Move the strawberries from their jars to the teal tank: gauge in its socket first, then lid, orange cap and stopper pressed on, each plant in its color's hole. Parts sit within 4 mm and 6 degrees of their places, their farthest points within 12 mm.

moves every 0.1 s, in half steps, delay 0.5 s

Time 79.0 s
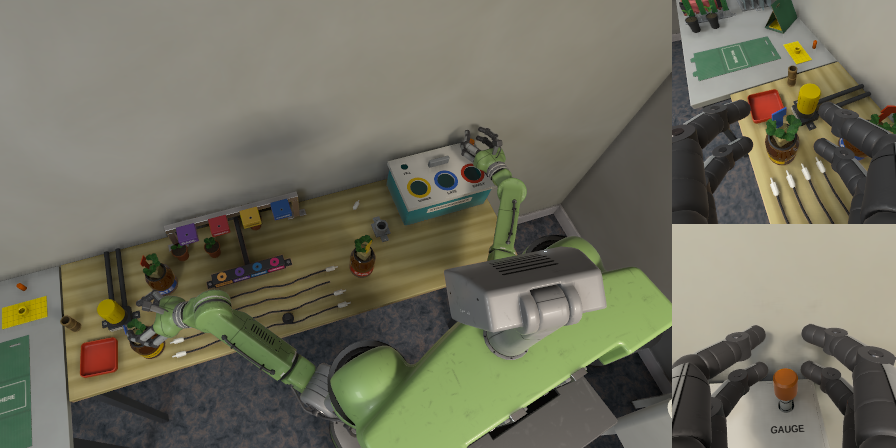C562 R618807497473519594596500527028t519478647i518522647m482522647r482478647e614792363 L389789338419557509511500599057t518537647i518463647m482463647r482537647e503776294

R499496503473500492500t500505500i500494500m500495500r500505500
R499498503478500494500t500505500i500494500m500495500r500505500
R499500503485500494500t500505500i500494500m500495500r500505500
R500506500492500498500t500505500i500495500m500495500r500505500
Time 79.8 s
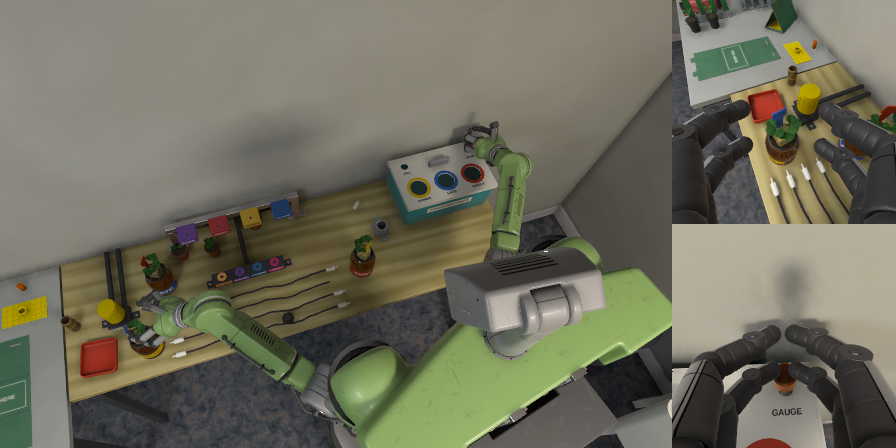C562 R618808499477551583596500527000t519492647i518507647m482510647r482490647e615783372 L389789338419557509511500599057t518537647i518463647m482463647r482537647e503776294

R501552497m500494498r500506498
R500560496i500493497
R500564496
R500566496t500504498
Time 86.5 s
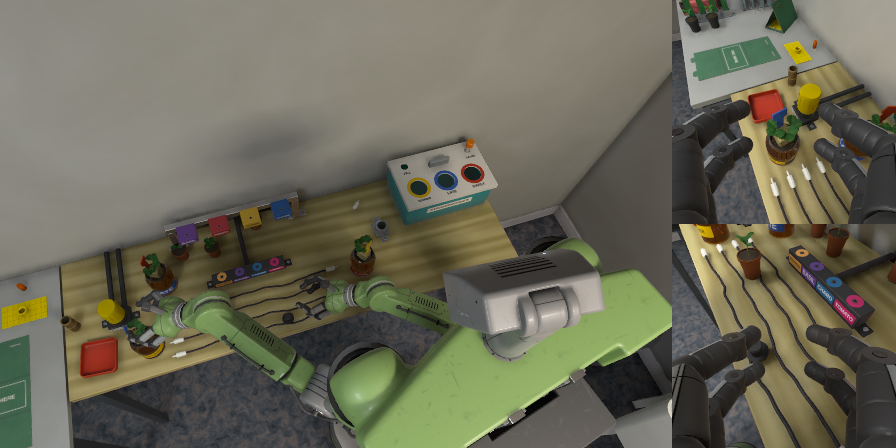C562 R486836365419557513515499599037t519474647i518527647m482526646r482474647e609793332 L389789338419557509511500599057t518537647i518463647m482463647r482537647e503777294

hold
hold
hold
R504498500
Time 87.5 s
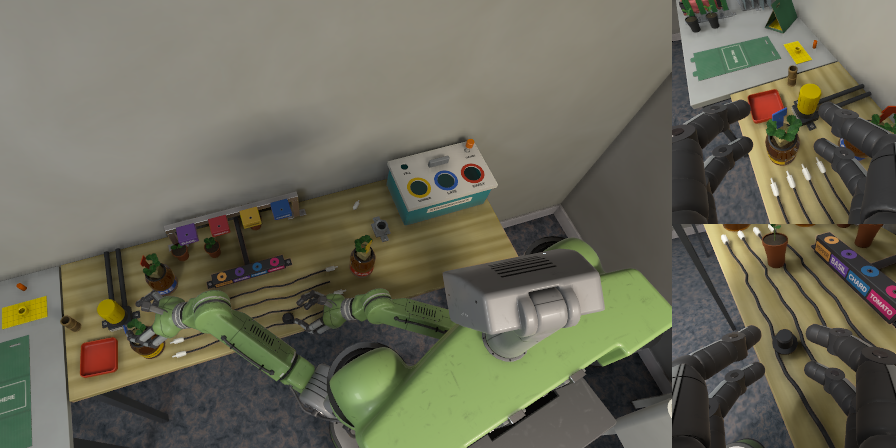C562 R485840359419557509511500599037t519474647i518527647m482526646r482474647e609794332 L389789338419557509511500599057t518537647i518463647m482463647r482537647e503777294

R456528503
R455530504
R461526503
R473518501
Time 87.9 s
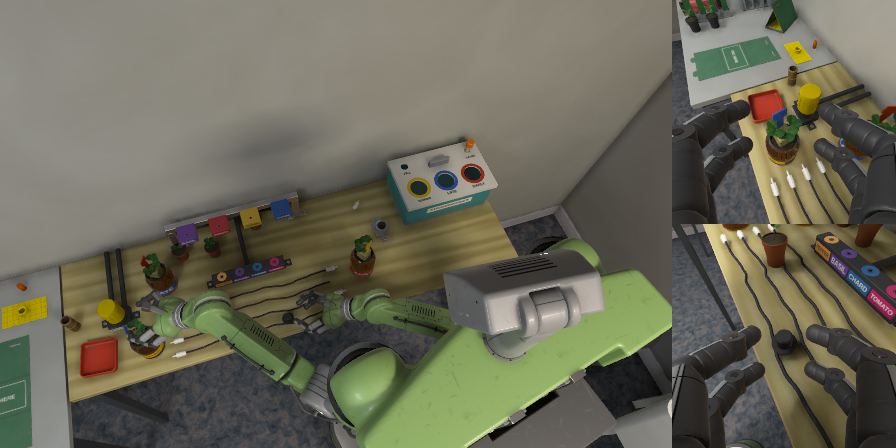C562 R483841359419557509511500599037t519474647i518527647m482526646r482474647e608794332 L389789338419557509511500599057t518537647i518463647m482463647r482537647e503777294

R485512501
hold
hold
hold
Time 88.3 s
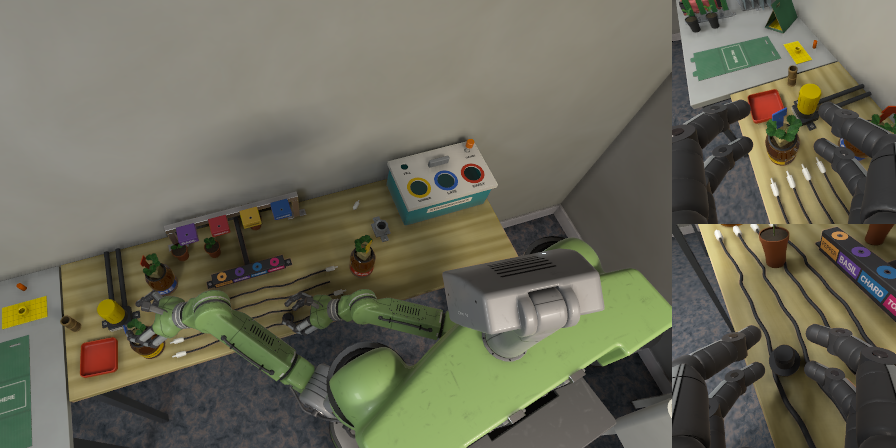C562 R474847360419557509510500599037t519474647i518527647m482526646r482474647e599795335 L389789338419557509511500599057t518537647i518463647m482463647r482537647e503777294

hold
R502500499t500503500i500496500m500498500r500503500
R502502499t500506500i500494500m500495500r500505500
Ri500494500r500505500
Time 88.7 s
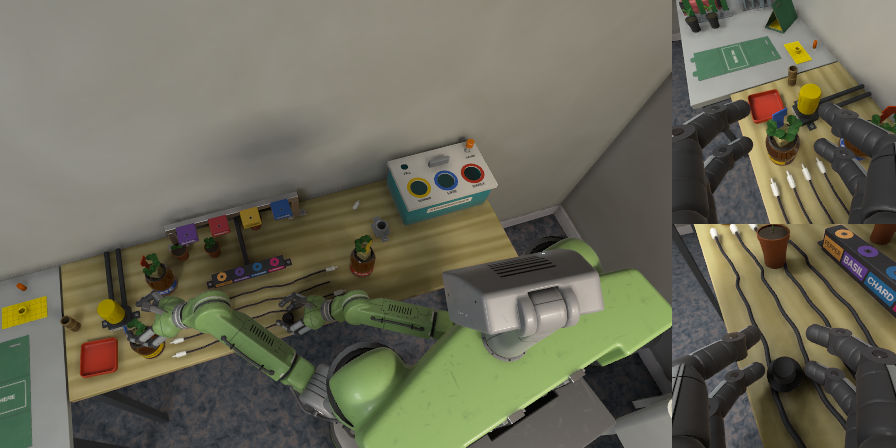C562 R471849361419557509510500599037t519474647i518527647m482526646r482474647e594795336 L389789338419557509511500599057t518537647i518463647m482463647r482537647e503777294

Rt500506500i500494500m500495500r500505500
Rt500506500i500494500m500495500r500505500
Rt500506500i500494500m500495500r500505500
Rt500506500i500494500m500495500r500505500
R502496499t500506500i500494500m500500501r500501500
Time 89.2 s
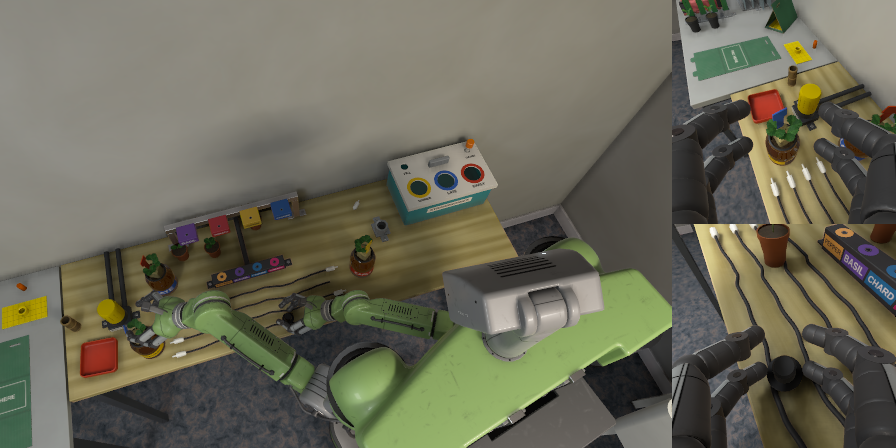C562 R471850361419557509510500599027t519479647i518522647m482523646r482478647e594795336 L389789338419557509511500599057t518537647i518463647m482463647r482537647e503777294

R504484503t500506500i500494500m500500499
R507470510500502500500t500506500i500494500
R513454525500506500500t500506500i500494500
R520444541500510500500t500501499i500497499m500498500r500503499
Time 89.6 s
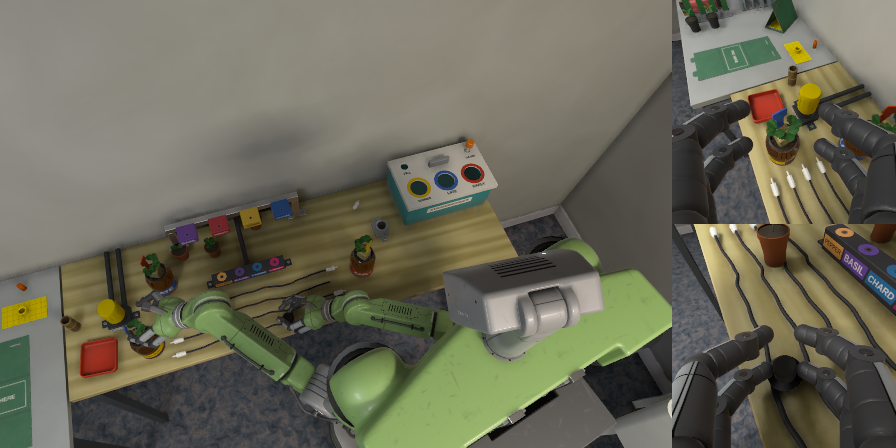C562 R471850361419557509510500599015t519485647i518516647m482519647r482482647e594795336 L389789338419557509511500599057t518537647i518463647m482463647r482537647e503777294

R531438561500516500500t500506496i500489494m500488496r500512495
R537434576501520502500t500515491i500477486m500475489r500525488
R541434584501522502500t500518490i500475484m500471486r500529486
R545438587500522500500t500510495i500485492m500480492r500520492
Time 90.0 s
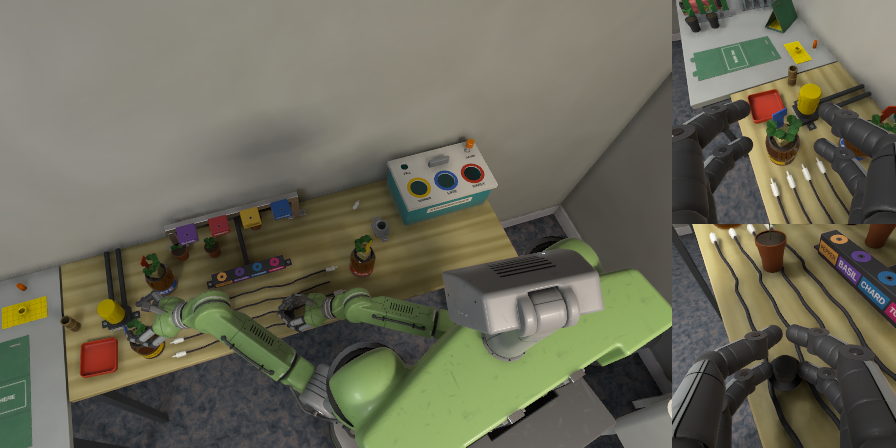C562 R472846362419558509511500599000t519493647i518509647m482519646r482482647e595795336 L389789338419557509511500599057t518537647i518463647m482463647r482537647e503777294

R547440591500522500500t500502499i500495498m500490497r500510497
R550442591500524500500t500499499i500500499m500494498r500506498
R553448589500524500500t500499499
R556452590500524500500i500499499
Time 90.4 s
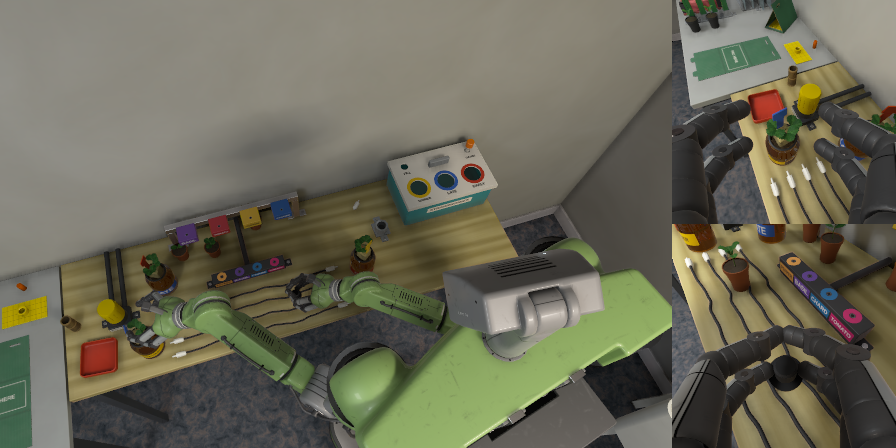C562 R479831378420557520525500597000t519495645i518505645m482519647r482483647e600792335 L389789338419557509511500599057t518537647i518463647m482463647r482537647e503777294

R560458590502524499500t500501500
R565462590502524499500t500511496i500485493m500480493r500520492
R569472590502522499500t500520489i500472483m500467483r500533482
R574478590500522500500t500521487i500470480m500463480r500537479
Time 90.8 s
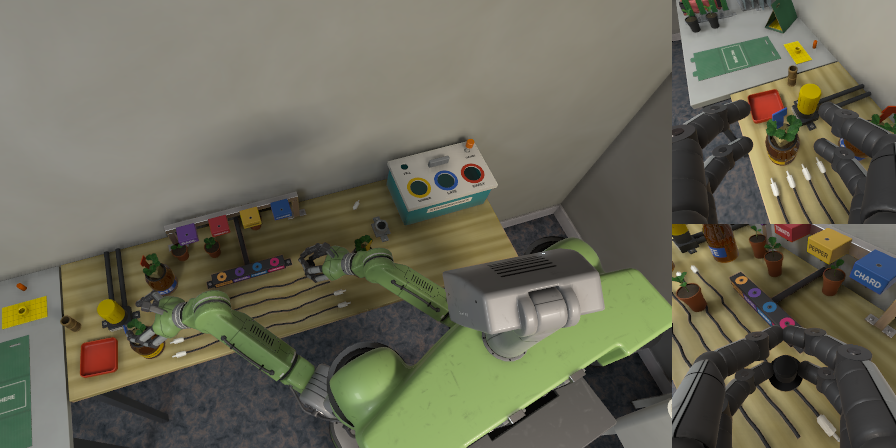C562 R489819397425557532540501592000t519493645i518507645m482519647r482483647e601790335 L389789338419557509511500599057t518537647i518463647m482463647r482537647e503777294

R577482588500524500500t500514492i500479488m500472487r500528486
R578486585500524500500t500506496i500489494m500481493r500519492
R578492585502524499500t500499499i500499499m500491497r500509497
R578494585502522499500t500497500i500502500m500494498r500506498
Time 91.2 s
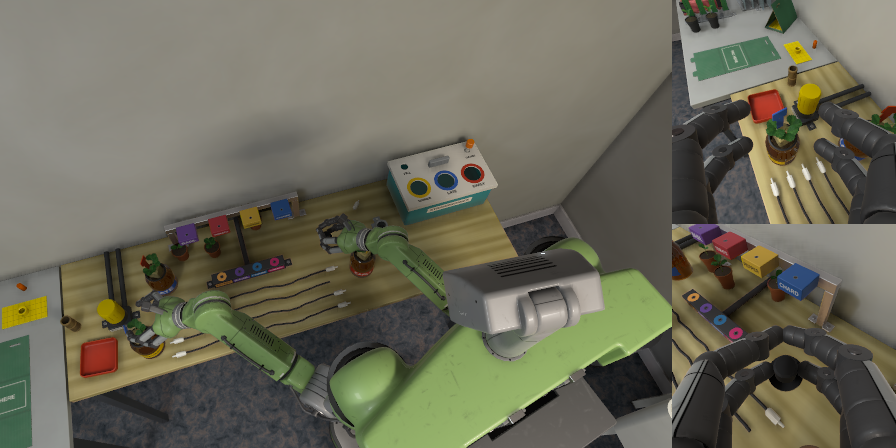C562 R501812414430557543553500585000t519494645i518505645m482519647r482483647e601789336 L389789338419557509511500599057t518537647i518463647m482463647r482537647e503777294

R581494586502522499500i500502501
R582498583500524500500
R582500583500524500500t500510495i500487493m500480492r500520491
R582502583502524499500t500520489i500473483m500467483r500533482
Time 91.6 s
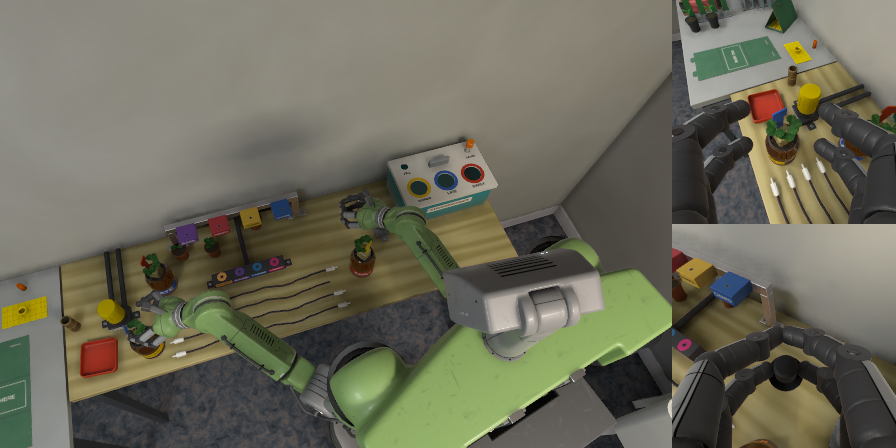C562 R519809435439557555567501574000t519493645i518505644m482519647r482483647e601788339 L389789338419557509511500599057t518537647i518463647m482463647r482537647e503777294

R582504583502524499500t500523486i500469478m500460477r500539476
R579506582500524500500t500516491i500477485m500467483r500532483
R578508581500522500500t500509495i500486492m500476490r500524489
R572512574502520499500t500501499i500496498m500486495r500514495
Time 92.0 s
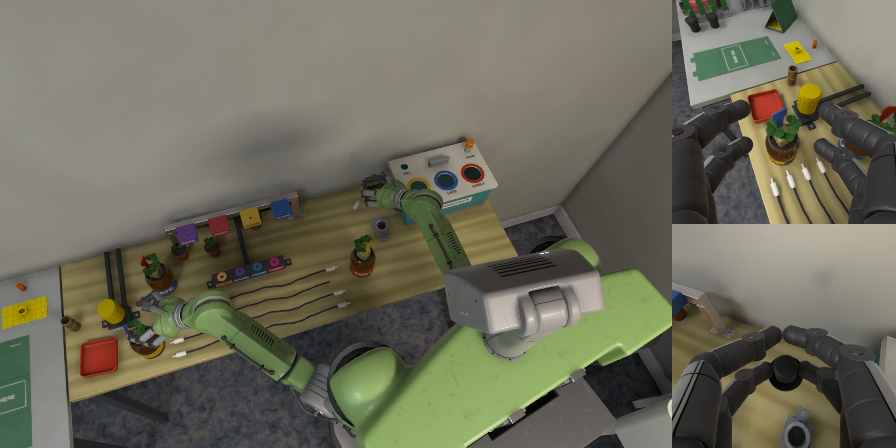C562 R536809453448557563578501563000t519493644i518505644m482519647r482483647e600787344 L389789338419557509511500599057t518537647i518463647m482463647r482537647e503777294

R559514562502518499500t500496501i500504501m500494498r500506498
R544514544501514497500i500503501
R526512527500508500500
R513510511500504500500t500509496i500487494m500480492r500520492
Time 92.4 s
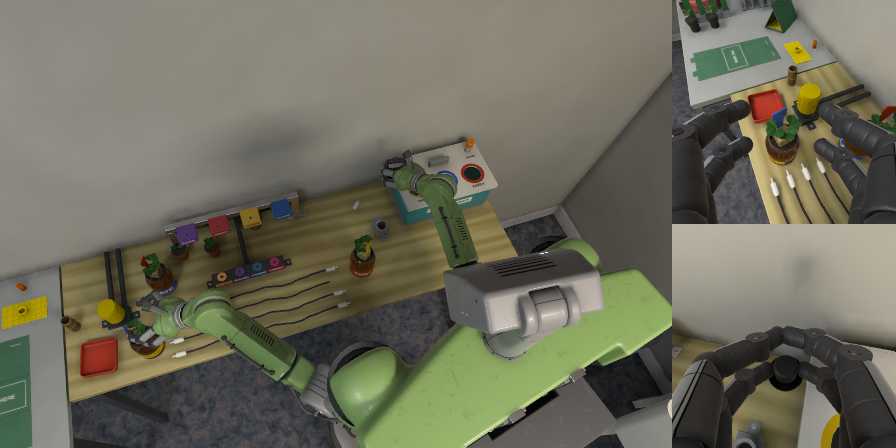C562 R551810469458557570586501551000t519495643i518505644m482519647r482483647e599786351 L389789338419557509511500599057t518537647i518463647m482463647r482537647e503777294

Rt500520489i500473483m500467483r500533482
Rt500522486i500469478m500460477r500539476
Rt500515491i500478486m500467483r500532483
Rt500508496i500487493m500476490r500524489
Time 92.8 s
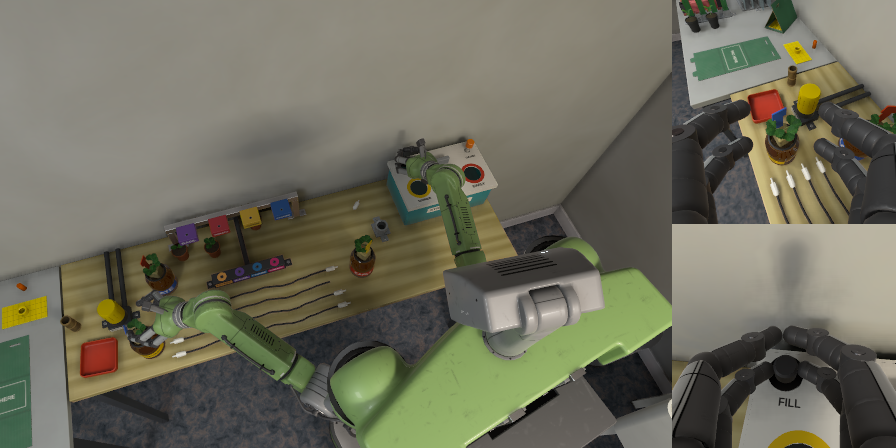C562 R563813481466557574591500541001t519491644i518508644m482519647r482483647e600785359 L389789338419557509511500599057t518537647i518463647m482463647r482537647e503777294

Rt500501500i500497499m500486495r500514495
Rt500496502i500505502m500494498r500506498
Rt500496501
hold
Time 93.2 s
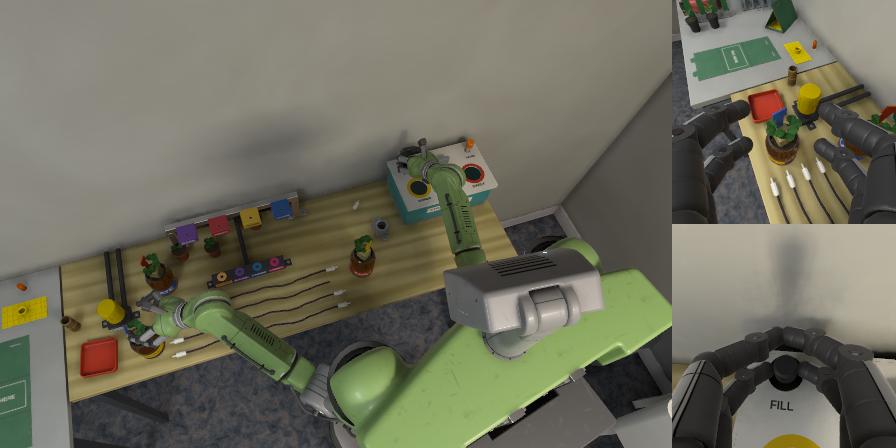C562 R564814482467558575591500540000t519495643i518504643m482519647r482483647e600785360 L389789338419557509511500599057t518537647i518463647m482463647r482537647e503777294

Rt500509496i500487494m500480493r500520492
Rt500520489i500473483m500467483r500533482
Rt500523486i500469478m500460477r500539476
Rt500515491i500478486m500467483r500532482
Rt500508496i500487494m500476490r500524490
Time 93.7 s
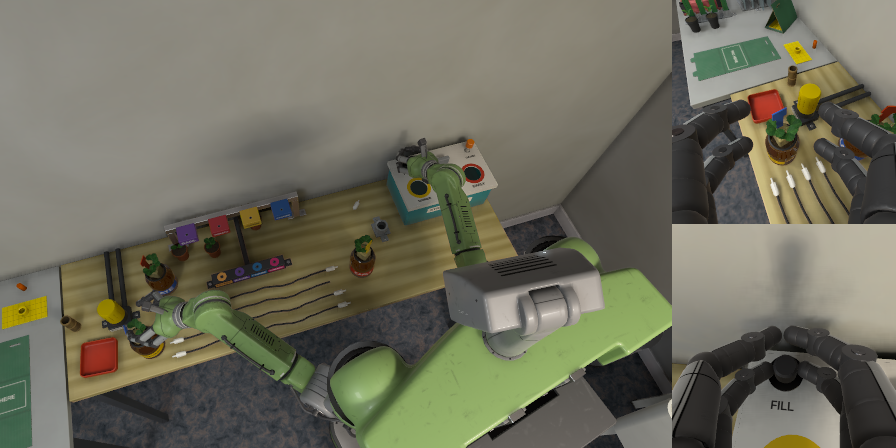C562 R564814482467558575591500540002t519490644i518508645m482519647r482483647e600785360 L389789338419557509511500599057t518537647i518463647m482463647r482537647e503777294

Rt500501499i500497499m500486495r500514495
Rt500495502i500505503m500494498r500506498
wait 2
Rt500508497i500490495m500483494r500517493
Rt500519491i500475485m500469485r500531485
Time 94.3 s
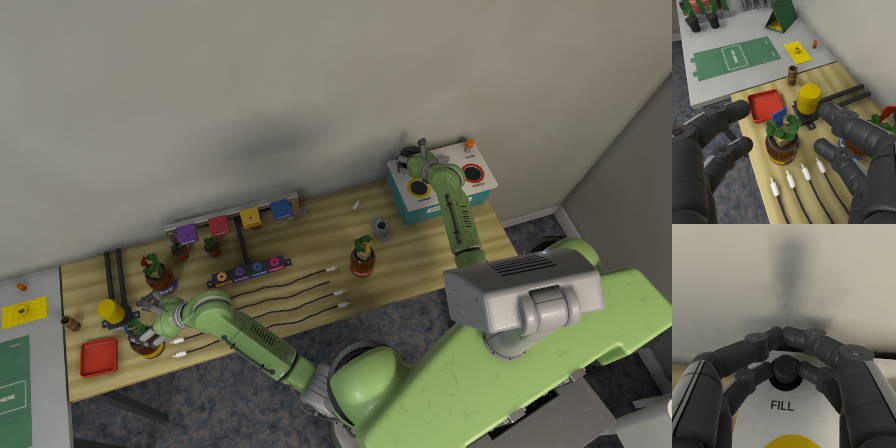C562 R564814482467558575591500540000t519494643i518505643m482519647r482483647e600785360 L389789338419557509511500599057t518537647i518463647m482463647r482537647e503777294

Rt500524486i500468477m500460477r500539476
Rt500517490i500476484m500466482r500534481
Rt500509495i500485492m500475489r500525488
Rt500502499i500494498m500484494r500516494
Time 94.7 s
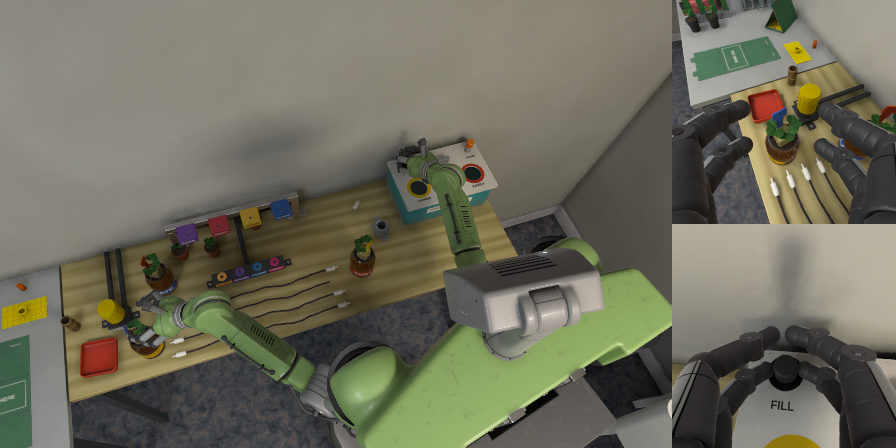C562 R564814482467558575591500540003t519490645i518509645m482519647r482483647e600785360 L389789338419557509511500599057t518537647i518463647m482463647r482537647e503777294

Rt500495501i500504502m500494498r500506498
Ri500504502
hold
Rt500506497i500492496m500485494r500515494
Rt500518492i500477486m500471486r500529485
Rt500524487i500468478m500460477r500539476
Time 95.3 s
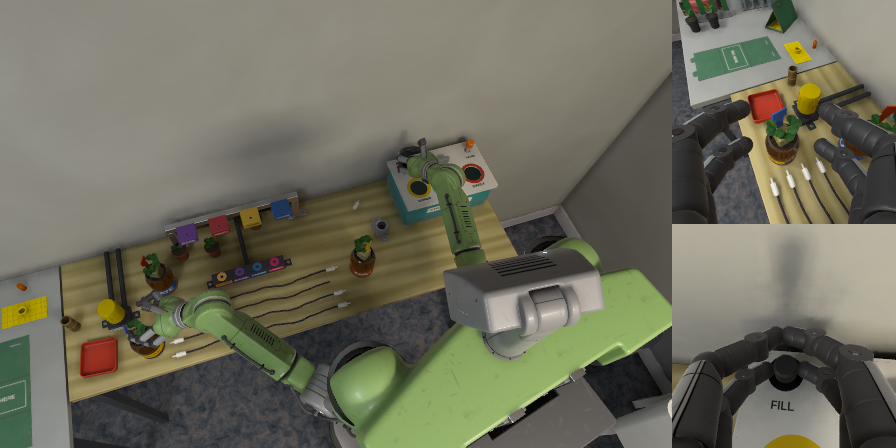C562 R564814482467558575591500540000t519492644i518506644m482519647r482483647e600785360 L389789338419557509511500599057t518537647i518463647m482463647r482537647e503777294

Rt500518490i500475484m500465481r500535480
Rt500510495i500484491m500474488r500526487
Rt500503498i500493497m500483493r500517493
Rt500496502i500503502m500494498r500506498
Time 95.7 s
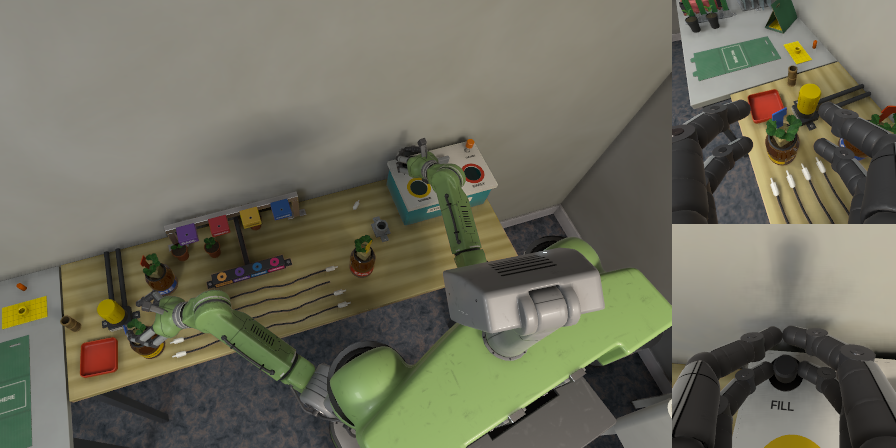C562 R564814482467558575591500540000t519493643i518505644m482519647r482483647e600785360 L389789338419557509511500599057t518537647i518463647m482463647r482537647e503777294

Rt500496501i500504502
Rt500497501
Rt500508496i500489494m500482493r500518492
Rt500519490i500474484m500468484r500532483
Rt500523486i500469478m500460477r500539476
Rt500515491i500478486m500467483r500532482
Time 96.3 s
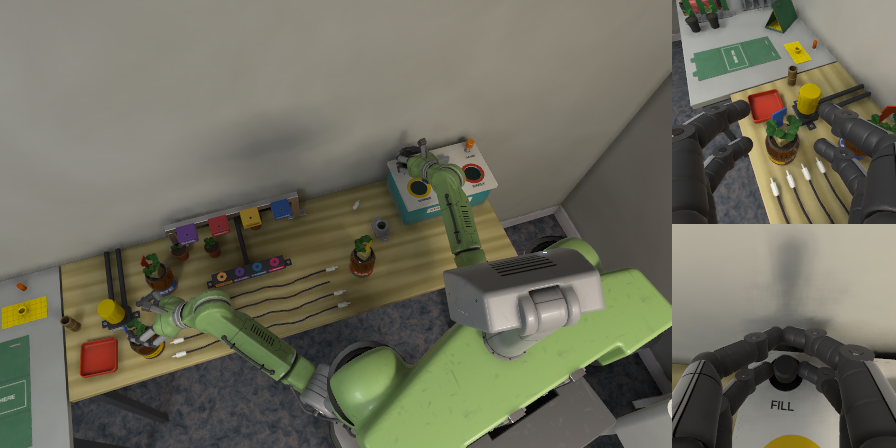C562 R564814482467558575591500540000t519492644i518507644m482519647r482483647e600785360 L389789338419557509511500599057t518537647i518463647m482463647r482537647e503777294

Rt500508496i500487493m500476490r500524489
Rt500500499i500496499m500486495r500514495
R501500497t500495502i500504502m500494498r500506498
R500502496503500501500i500504502
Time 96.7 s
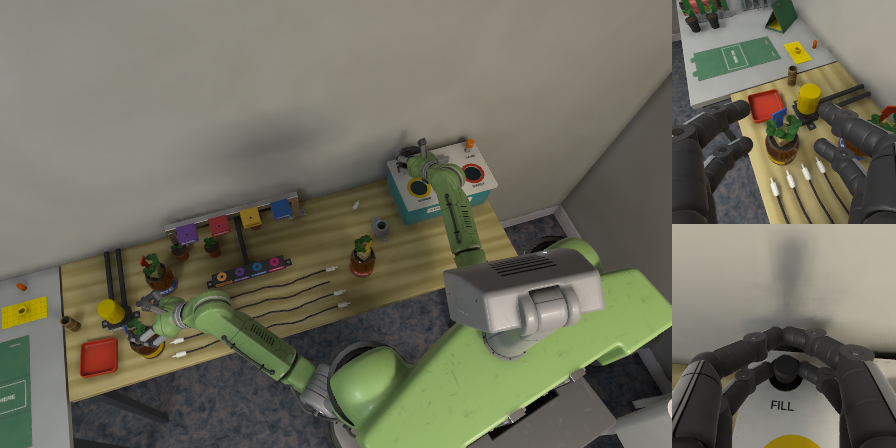C562 R564814482467558575591500540000t519495643i518505643m482519647r482483647e600785360 L389789338419557509511500599057t518537647i518463647m482463647r482537647e503777294

R500506496504500500500
R502514495504500500500t500507496i500490495m500483493r500517493
R502524495505502502500t500518490i500475485m500469485r500530484
R502530495t500523486i500469478m500460477r500539476
R501530497t500517491i500477485m500466482r500534481
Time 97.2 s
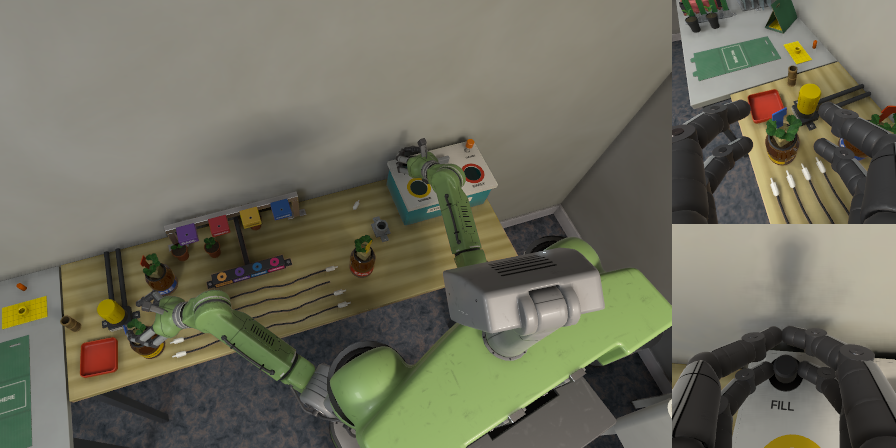C562 R564814482467557575591500540000t519491644i518507644m482519647r482483647e600785360 L389789338419557509511500599057t518537647i518463647m482463647r482537647e503777294

R501532497t500509495i500486492m500475488r500525488
R503534496t500502499i500495498m500484494r500516494
R503544496t500495501i500505502m500494498r500506498
R503552496i500505502
